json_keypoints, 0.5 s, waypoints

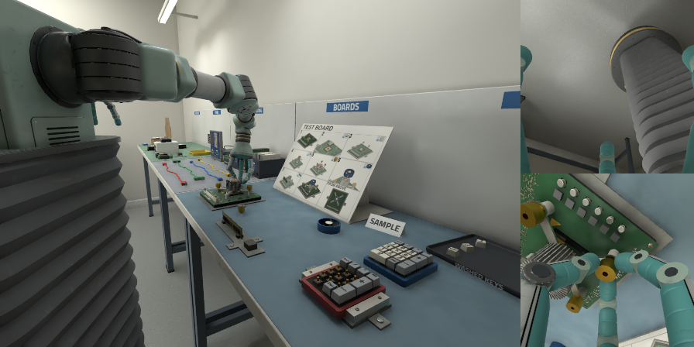R 563 -380 51, -28 8 -96, 51 -83 -22, 18, tips 0 -17 146, 15 8 146, -14 9 146. L 444 90 283, 0 0 -100, 0 -100 0, 142, tips 0 82 147, 71 -41 147, -71 -41 147. Base. Camera -409 -476 300, 97 2 -22, 1 -100 -1
{"right": {"points": [596.5, -389.1, 165.9, 553.3, -364.3, 55.1, 572.6, -395.5, 47.0], "thumb": [0.0, -16.9, 146.4], "index": [14.8, 8.3, 146.3], "middle": [-13.8, 8.9, 146.5]}, "left": {"points": [443.8, 90.0, 402.8, 443.6, 9.2, 282.7, 443.5, 171.3, 283.0], "thumb": [0.0, 82.0, 146.6], "index": [71.1, -41.1, 146.5], "middle": [-71.1, -41.0, 146.5]}, "base": [0.0, 0.0, 0.000]}

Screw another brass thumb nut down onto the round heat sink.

{"right": {"points": [597.7, -387.8, 165.0, 570.1, -371.4, 48.9, 556.5, -387.7, 51.7], "thumb": [0.0, -10.0, 143.4], "index": [8.4, 4.9, 142.8], "middle": [-7.8, 3.6, 142.2]}, "left": {"points": [444.2, 90.0, 402.7, 444.0, 9.1, 282.6, 443.8, 171.2, 282.8]}}
